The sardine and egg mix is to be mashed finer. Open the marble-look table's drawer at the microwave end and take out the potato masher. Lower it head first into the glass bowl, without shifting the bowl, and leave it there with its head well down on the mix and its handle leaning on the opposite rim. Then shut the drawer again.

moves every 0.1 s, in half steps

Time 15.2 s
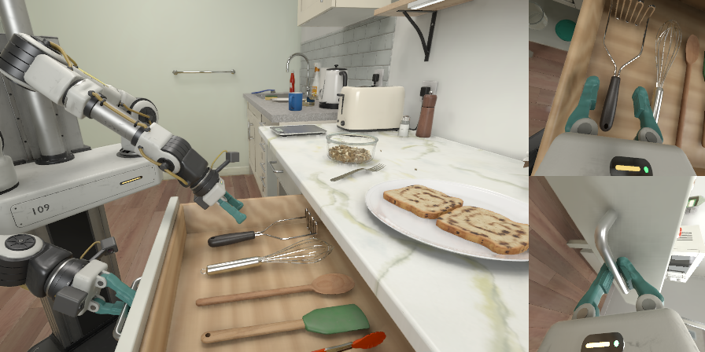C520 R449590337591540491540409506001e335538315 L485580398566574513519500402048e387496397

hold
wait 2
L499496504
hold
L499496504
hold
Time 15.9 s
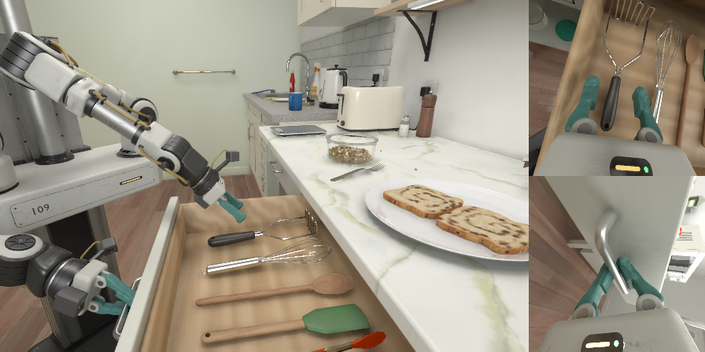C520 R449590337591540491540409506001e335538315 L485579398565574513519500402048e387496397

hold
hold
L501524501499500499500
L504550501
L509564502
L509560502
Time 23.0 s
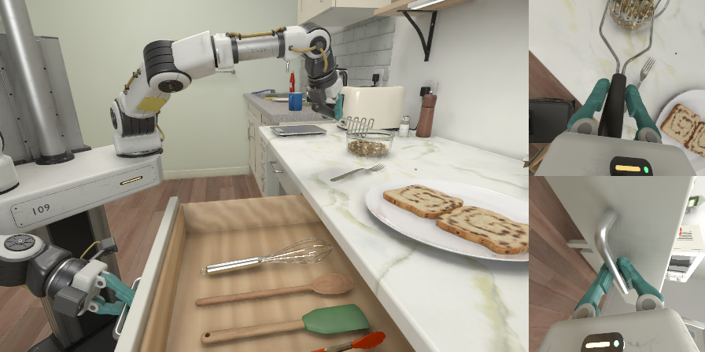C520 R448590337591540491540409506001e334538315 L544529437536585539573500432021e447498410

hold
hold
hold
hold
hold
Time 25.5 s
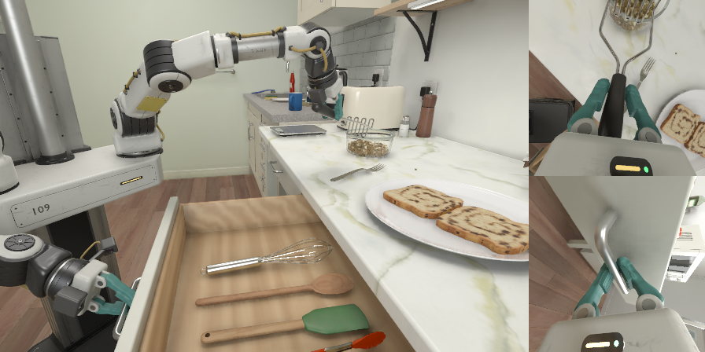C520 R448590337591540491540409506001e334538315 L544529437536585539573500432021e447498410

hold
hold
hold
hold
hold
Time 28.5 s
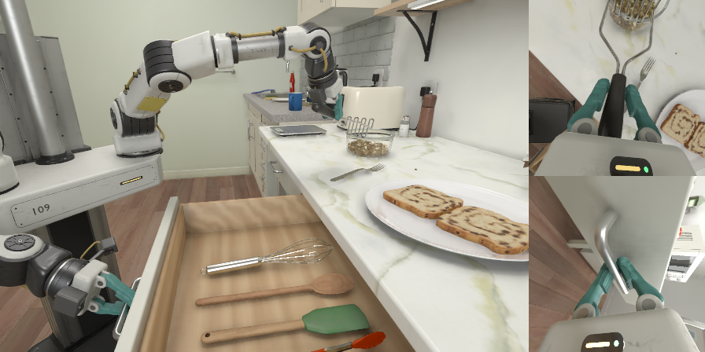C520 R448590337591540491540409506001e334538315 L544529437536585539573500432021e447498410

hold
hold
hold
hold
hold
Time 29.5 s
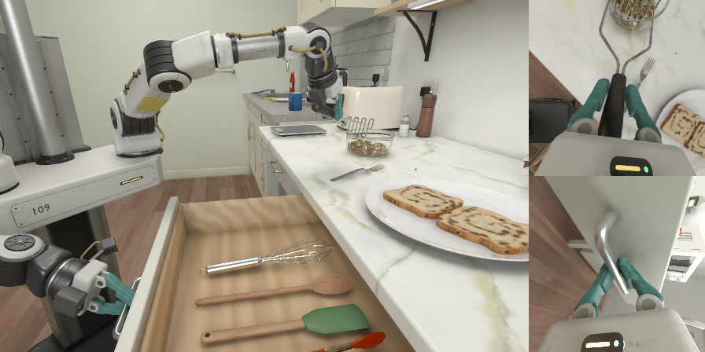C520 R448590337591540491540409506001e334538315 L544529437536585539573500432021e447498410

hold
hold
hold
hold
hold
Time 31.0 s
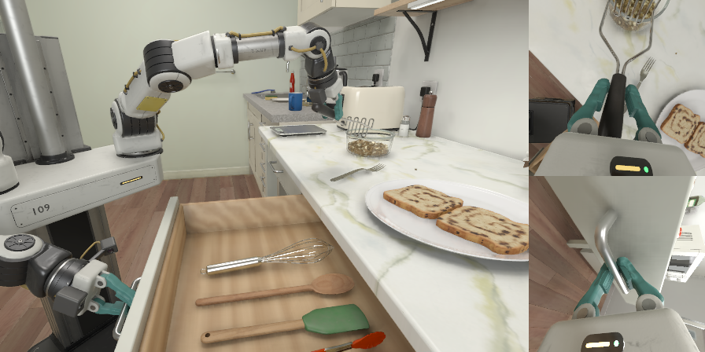C520 R448590337591540491540409506001e334538315 L544529437536585539573500432021e447498410

hold
hold
hold
hold
hold
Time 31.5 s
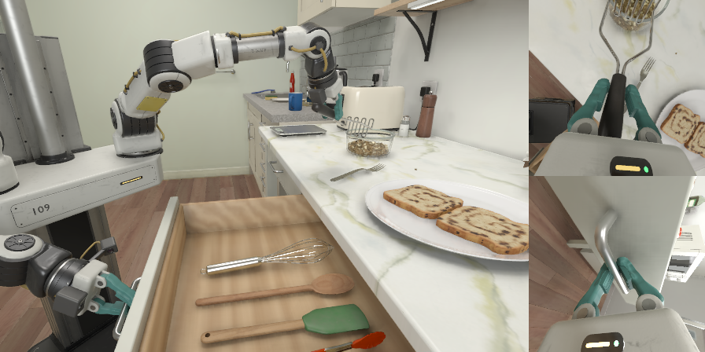C520 R448590337591540491540409506001e334538315 L544529437536585539573500432021e447498410

hold
hold
hold
hold
hold
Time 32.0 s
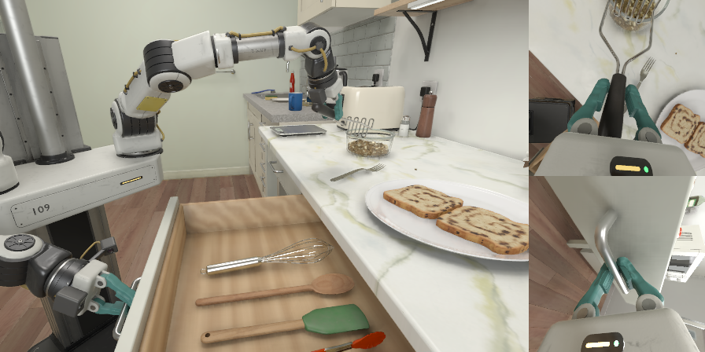C520 R448590337591540491540409506001e334538315 L544529437536585539573500432021e447498410

hold
hold
hold
hold
hold
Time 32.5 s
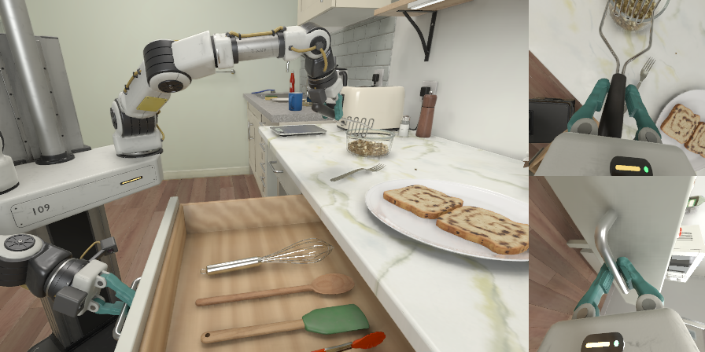C520 R448590337591540491540409506001e334538315 L544529437536585539573500432021e447498410

hold
L497496503501500499500
L492488501507502493500
L489482498515504486500
L496486507517506483500
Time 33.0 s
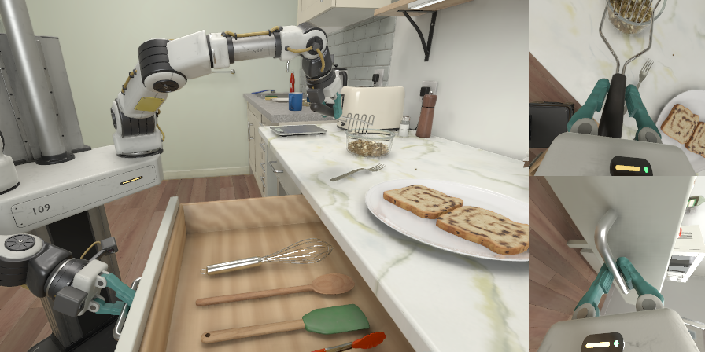C520 R449590337591540491540409506001e334538315 L543528437540582542572500431021e444498408

L510500522517508483500e485508481
L521518537515508484500e498510490
L524532540513508485500
L514542526511506488500
L504550511509504490500
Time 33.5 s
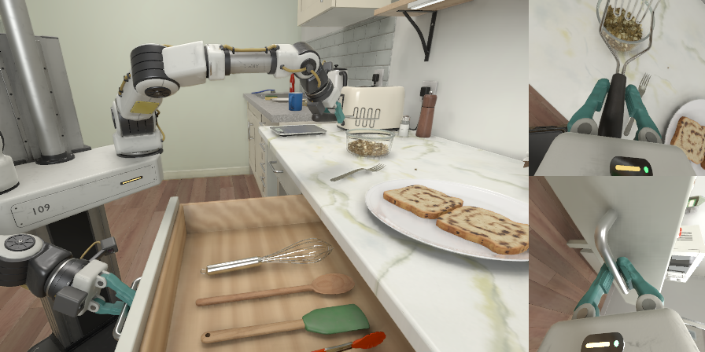C520 R449590337591540491540409506001e334538315 L547533443553570548568500427021e443501404

L494554500508502491500
L491554498507500493500
L487544494504500496500
L482532490503500497500
L478518486
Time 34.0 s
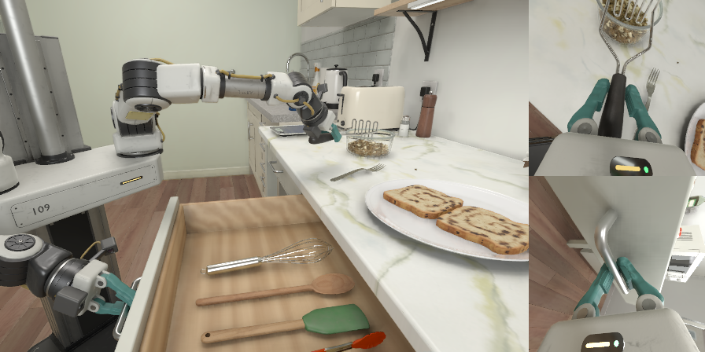C520 R449590337591540491540409506001e334538315 L546545442557565551567500426021e439507398

L476506482
L475498480
L473496482500500500500
L473498482
L473498482
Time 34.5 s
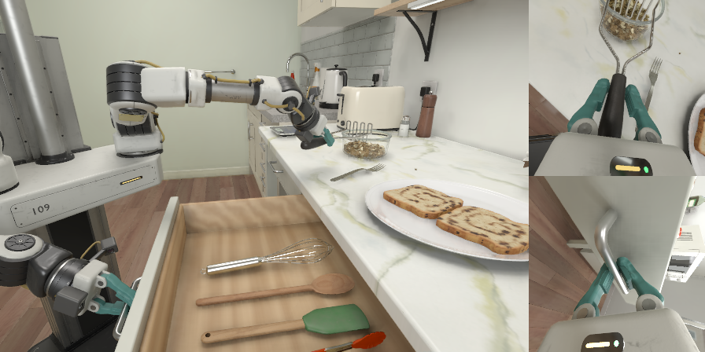C520 R449590337591540491540409506001e334538315 L540546437557564551567500426021e433508395

L475498480
L475498480
L475498480
L473498482e475498492
L475498480e477498493
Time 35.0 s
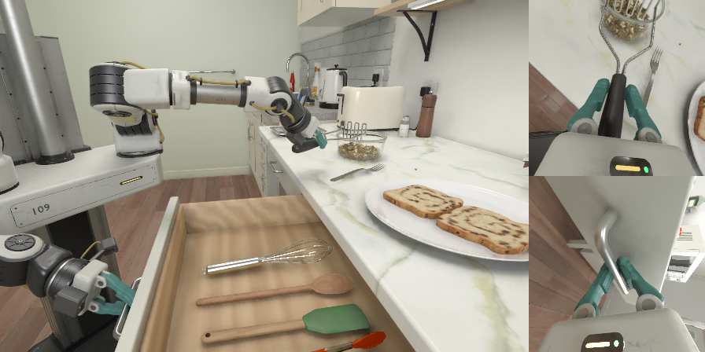C520 R449590337591540491540409506001e334538315 L534546432557564551567500426021e427508392

L475498480
L476496482
L473496482
L473498482
L473498482
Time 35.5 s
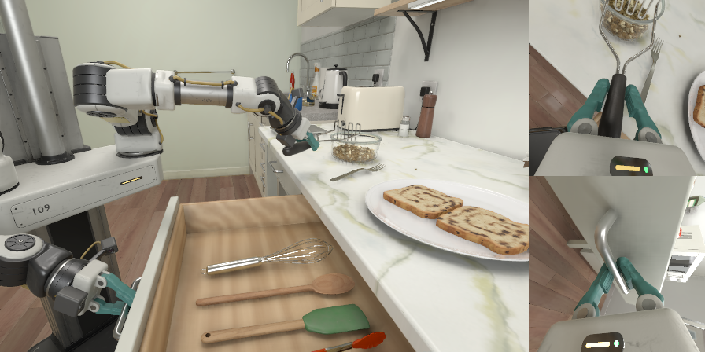C520 R449590337591540491540409506001e334538315 L529546427557564551567500426021e420509390

L476498482
L478498483
L485498490
hold
hold
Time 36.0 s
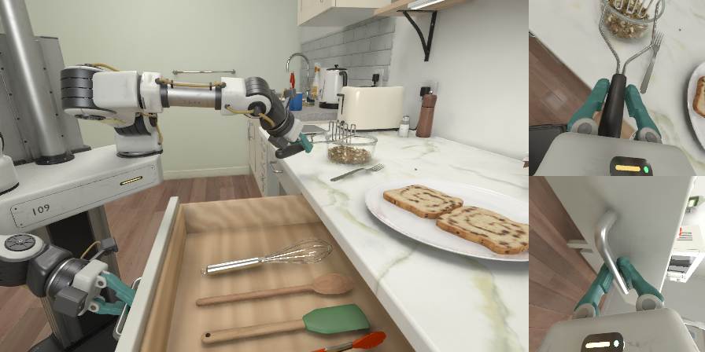C520 R449590337591540491540409506001e334538315 L524546423557564552567500426021e416510389

hold
hold
hold
hold
hold
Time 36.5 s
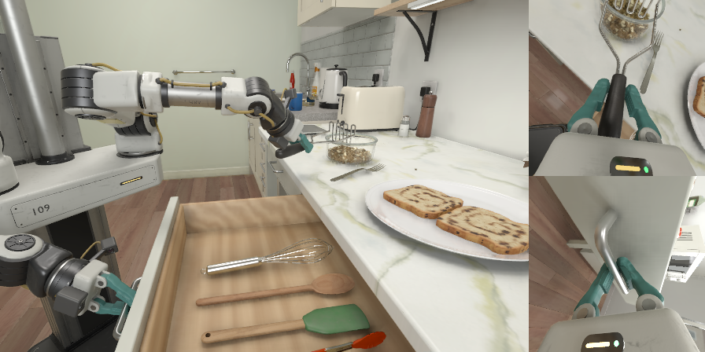C520 R449590337591540491540409506001e334538315 L524546423557564551567500426021e416510389

hold
hold
hold
hold
hold
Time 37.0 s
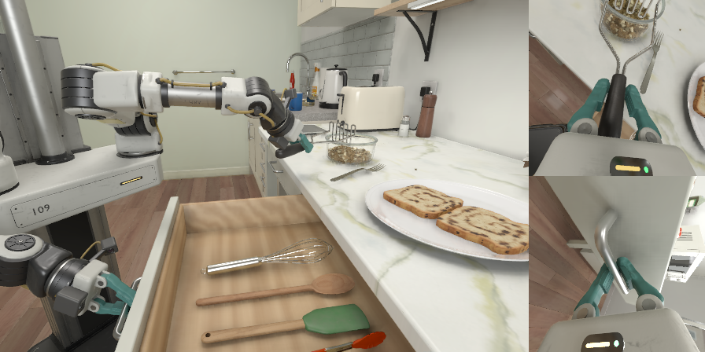C520 R449590337591540491540409506001e334538315 L524546423557564551567500426021e416510389

hold
hold
hold
hold
hold
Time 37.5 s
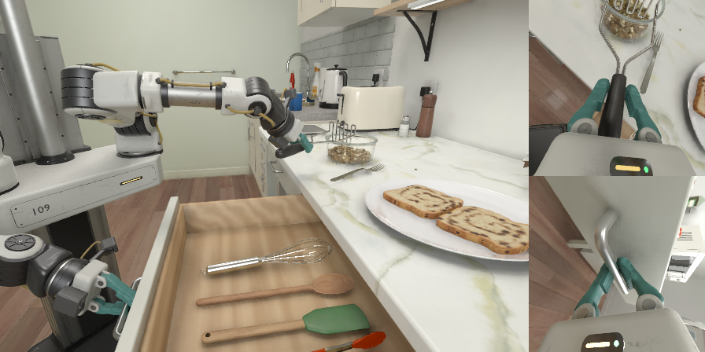C520 R449590337591540491540409506001e334538315 L524546423557564551567500426021e416510389

hold
hold
hold
hold
hold
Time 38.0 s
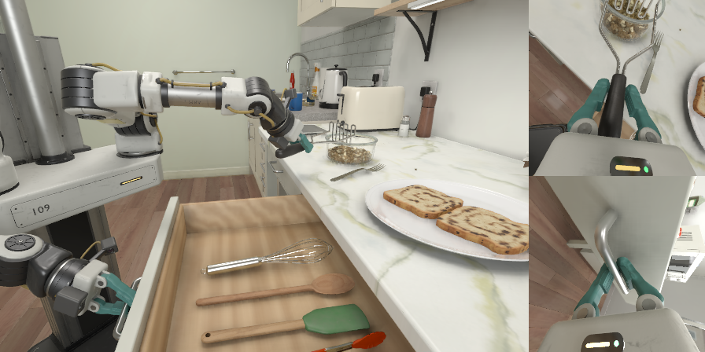C520 R449590337591540491540409506001e334538315 L524546423557564551567500426021e416510389

hold
hold
hold
L511488515499500501500
L523478526495500506500
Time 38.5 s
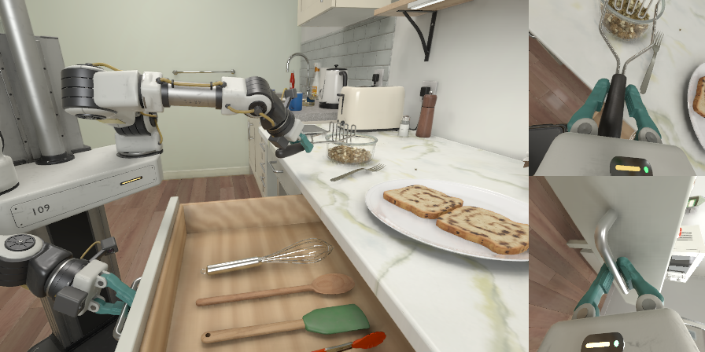C520 R449590337591540491540409506001e334538315 L525546423556565551567500426021e417509389

L533470535491500508500
L538466539489500509500
L541466544489500509500
L542466546491500510500
L544466544489500512500
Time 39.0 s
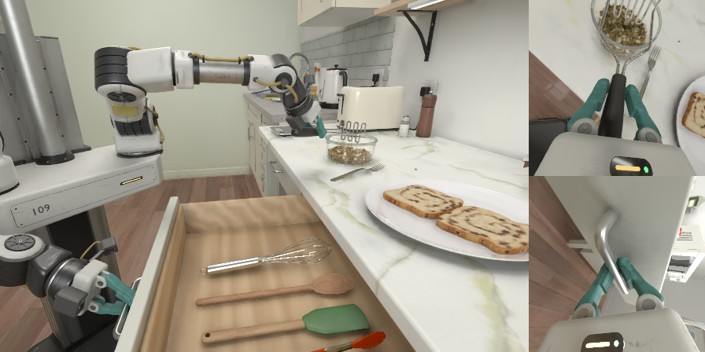C520 R449590337591540491540409506001e334538315 L535539432550573546568500426021e431501397

L542468543489500512500e564472551
L536470537489502509500e555478549
L527476530492502506500e543488538
L515484519495500503500
hold
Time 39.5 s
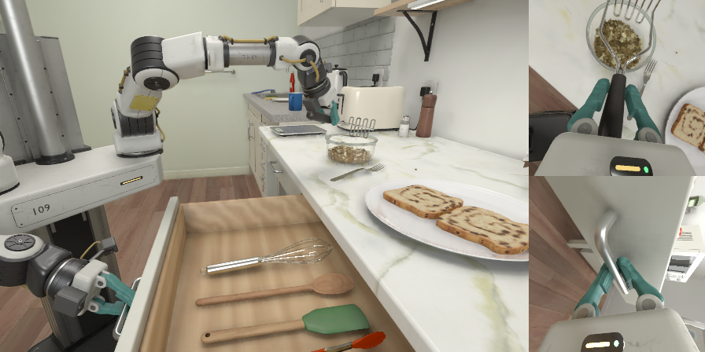C520 R449590337591540491540409506001e334538315 L543533440544581540567500426021e443496407

hold
hold
hold
hold
hold
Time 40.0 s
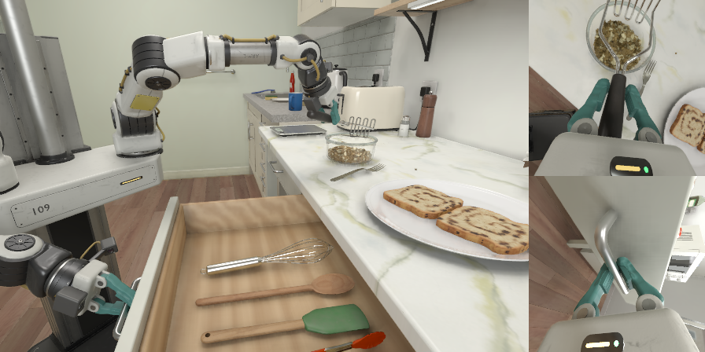C520 R449590337591540491540409506001e334538315 L543533440544581540567500426021e443496407

hold
hold
hold
hold
hold
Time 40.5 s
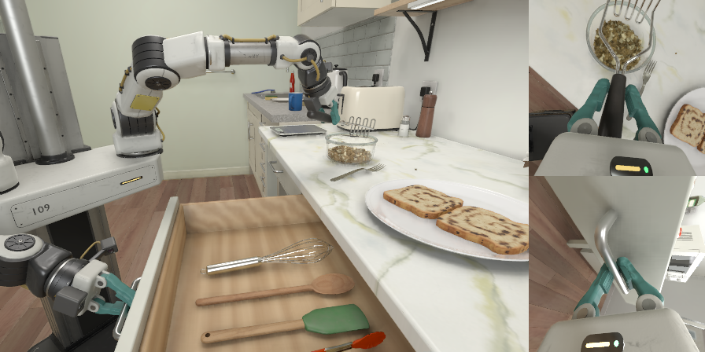C520 R449590337591540491540409506001e334538315 L543533440544581540567500426021e443496407

hold
hold
hold
hold
hold
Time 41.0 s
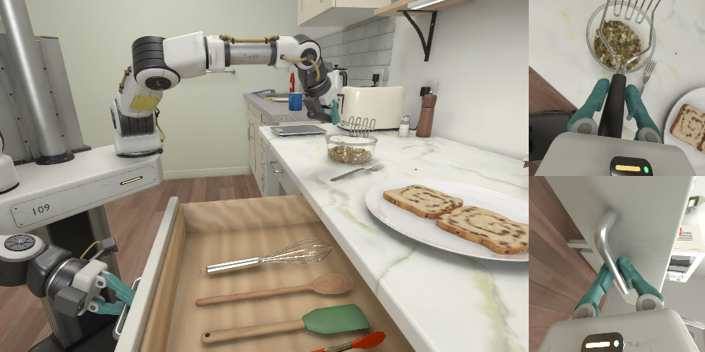C520 R449590337591540491540409506001e334538315 L543533440544581540567500426021e443496407

hold
hold
hold
hold
hold
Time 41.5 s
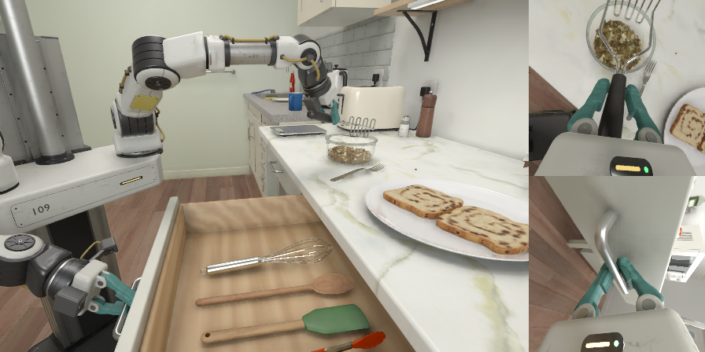C520 R449590337591540491540409506001e334538315 L543533440544581540567500426021e443496407

hold
hold
hold
hold
hold
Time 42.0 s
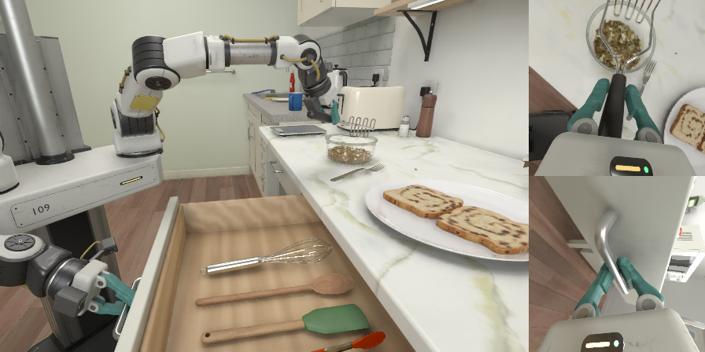C520 R449590337591540491540409506001e334538315 L543533440544581540567500426021e443496407

hold
L494516500504500496500
L491534498508500491500
L490548496511500488500
L491548498509500490500
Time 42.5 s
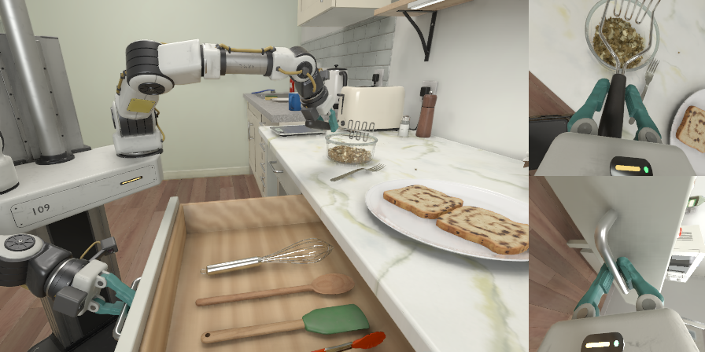C520 R449590337591540491540409506001e334538315 L543537440547578542567500426021e440499403

L496540502501500499500
L499528504492500509500
L502518507488500513500
L500510506488500513500
L500504506489500509500
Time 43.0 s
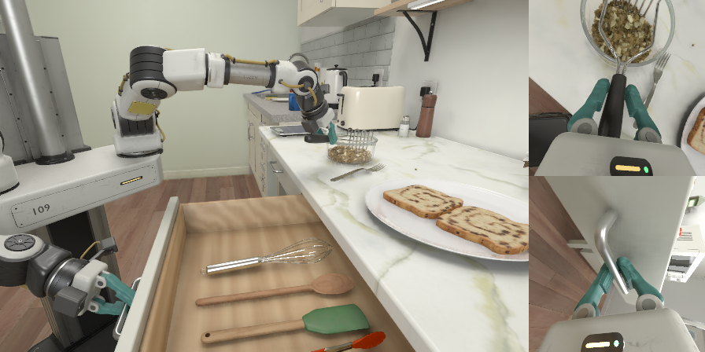C520 R449590337591540491540409506001e334538315 L543546440543581540567501426021e443501404

L500500506493500505500
L497498503496500504500
L494498500496500504500
L496500502
L497500503500500500500
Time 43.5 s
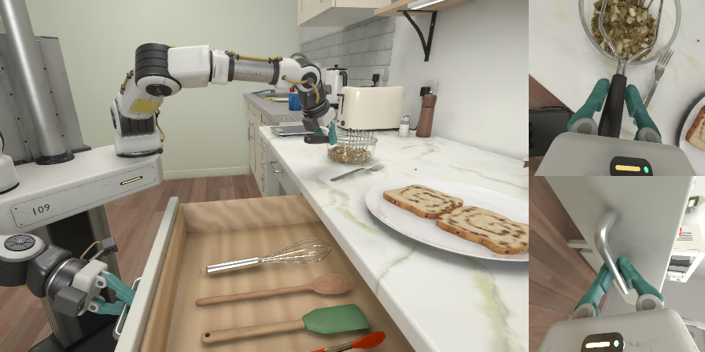C520 R449590337591540491540409506001e334538315 L542546440540584536567500426021e444500406

L500500503503500497500
L500500503504500496500
L499500504
hold
L499498504
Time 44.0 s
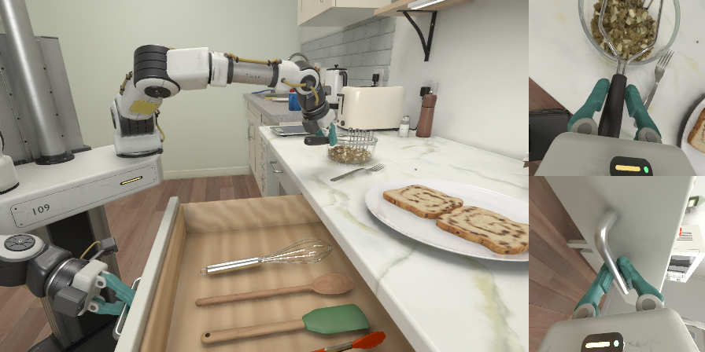C520 R449590337591540491540409506001e334538315 L543547440542582538567500426021e444500405

hold
hold
hold
hold
hold
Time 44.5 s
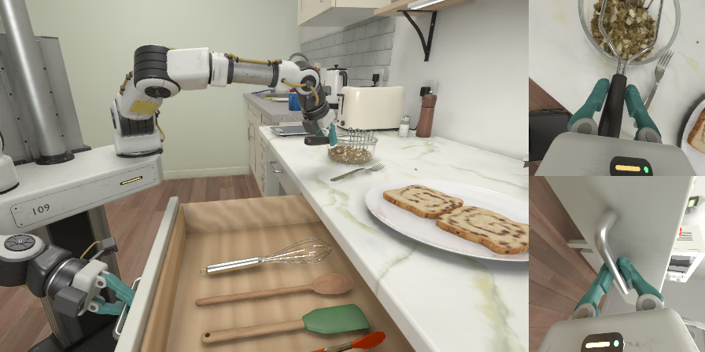C520 R449590337591540491540409506001e334538315 L543547440542582538567500426021e444500405

hold
hold
hold
hold
hold
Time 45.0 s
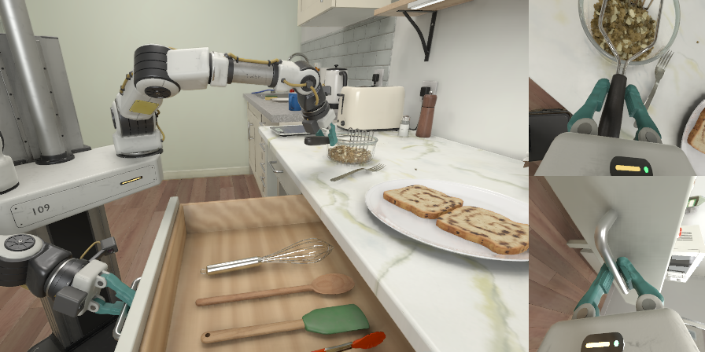C520 R449590337591540491540409506001e334538315 L543547440542582538567500426021e444500405

hold
hold
hold
hold
hold
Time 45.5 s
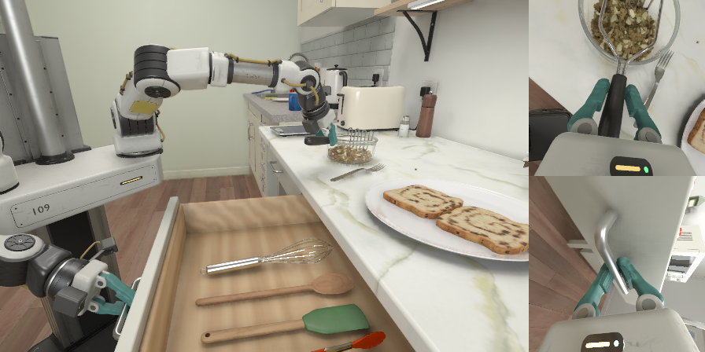C520 R449590337591540491540409506001e334538315 L543547440542582538567500426021e444500405

hold
hold
hold
hold
hold
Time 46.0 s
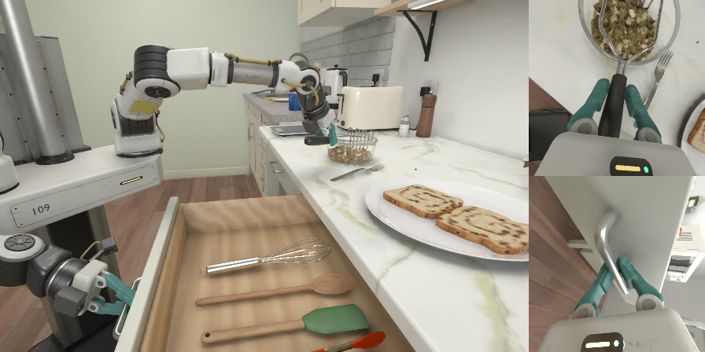C520 R449590337591540491540409506001e334538315 L543547440542582538567500426021e444500405

hold
hold
hold
hold
hold
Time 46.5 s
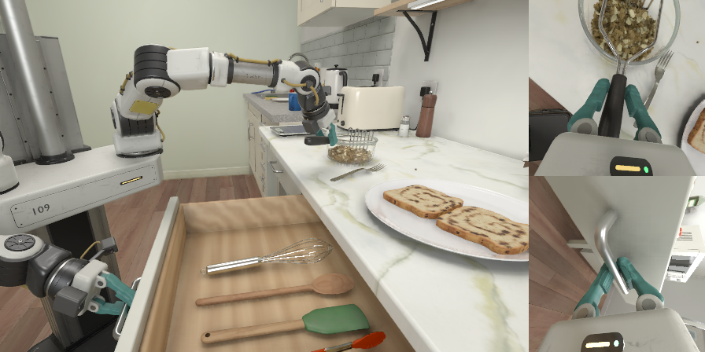C520 R449590337591540491540409506001e334538315 L543547440542582538567500426021e444500405

L496494502500502506500
L494492500502502513500
L493492499501502514500
L494494498499502510500
L496496502490498499500
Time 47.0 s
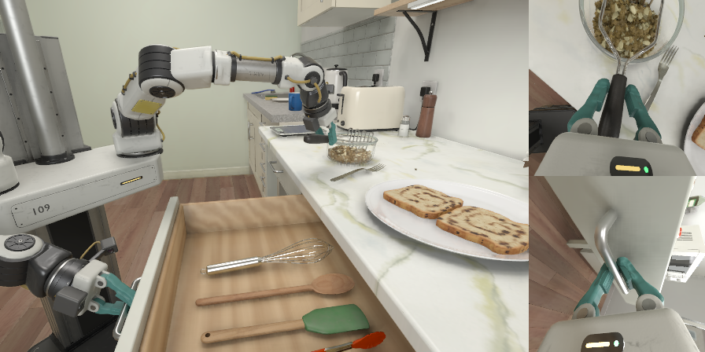C520 R449590337591540491540409506001e334538315 L542546439536585538566506425021e445500407

L500498503482494490500
L499498501481494488500
L496496499488496495500
L496498502499502507500
L499498504509506516500
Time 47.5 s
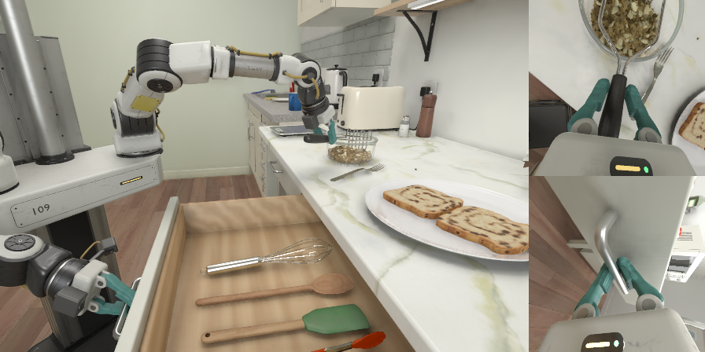C520 R449590337591540491540409506001e334538315 L542546439539587531568495427021e445498408

L499498504509506516500
L496498502505502512500
L496498502492498501500
L499500504482494490500
L502500507488496492500
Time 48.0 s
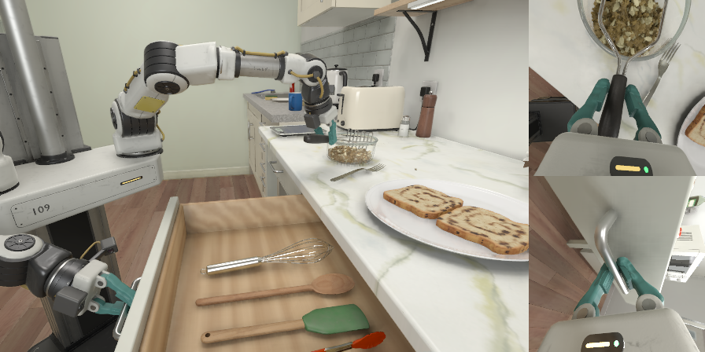C520 R449590337591540491540409506001e334538315 L542546439533589530568499426021e447498409

L503502505499500501500
L502502504504502504500
L499500504
hold
hold
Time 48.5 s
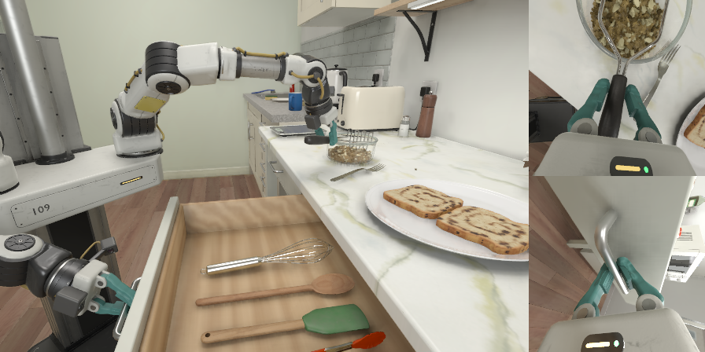C520 R449590337591540491540409506001e334538315 L542547440533589530567500426021e448499410

hold
hold
hold
hold
hold
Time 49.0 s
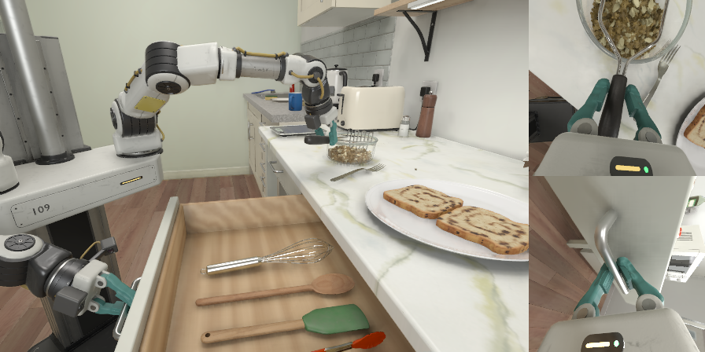C520 R449590337591540491540409506001e334538315 L542547440533589530567500426021e448499410

hold
hold
hold
hold
hold
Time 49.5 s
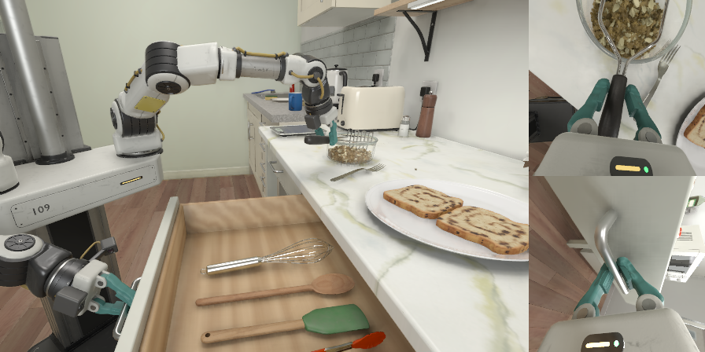C520 R449590337591540491540409506001e334538315 L542547440533589530567500426021e448499410

hold
hold
hold
hold
hold
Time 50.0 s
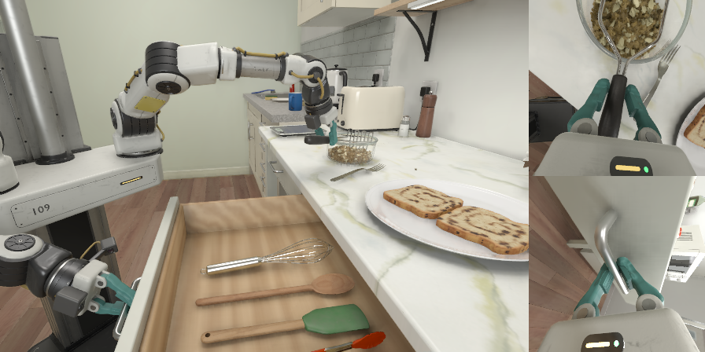C520 R449590337591540491540409506001e334538315 L542547440533589530567500426021e448499410

hold
hold
hold
hold
hold
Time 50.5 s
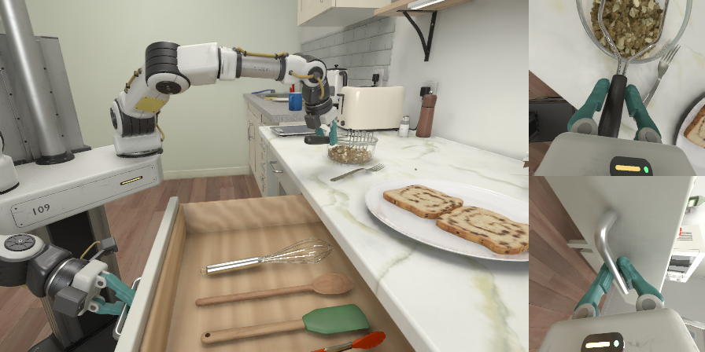C520 R449590337591540491540409506001e334538315 L542547440533589530567500426021e448499410

hold
hold
hold
hold
hold
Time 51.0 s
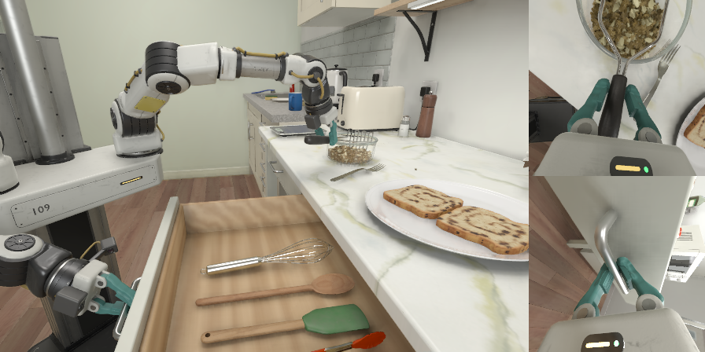C520 R449590337591540491540409506001e334538315 L542547440533589530567500426021e448499410

hold
hold
hold
hold
hold
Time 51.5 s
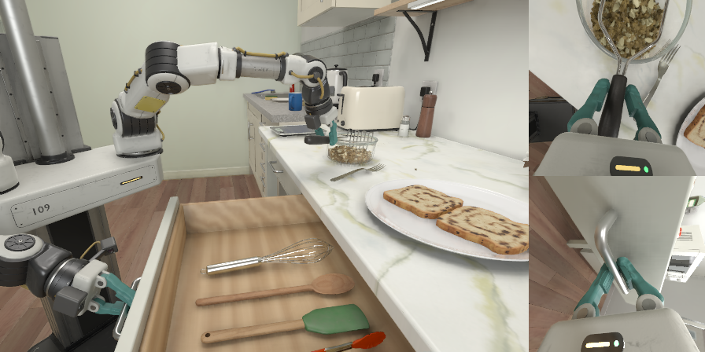C520 R449590337591540491540409506001e334538315 L542547440533589530567500426021e448499410

hold
hold
hold
hold
hold
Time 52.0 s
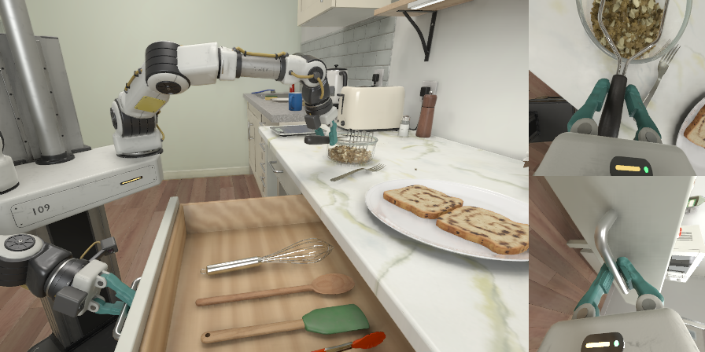C520 R449590337591540491540409506001e334538315 L542547440533589530567500426021e448499410

hold
hold
hold
hold
hold
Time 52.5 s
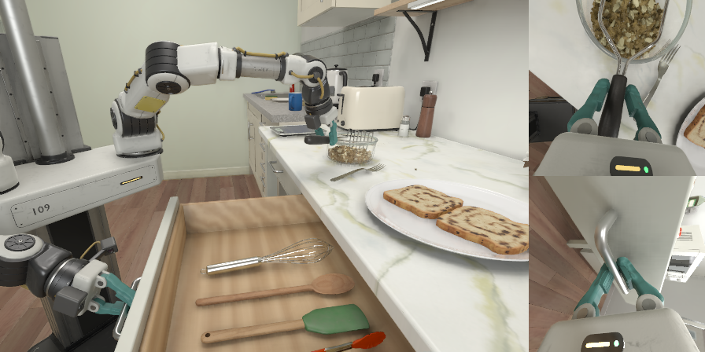C520 R449590337591540491540409506001e334538315 L542547440533589530567500426021e448499410

hold
hold
hold
hold
hold
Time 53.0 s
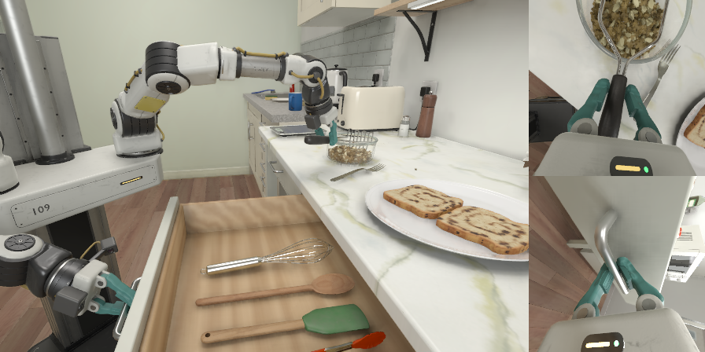C520 R449590337591540491540409506001e334538315 L542547440533589530567500426021e448499410

hold
hold
hold
hold
hold
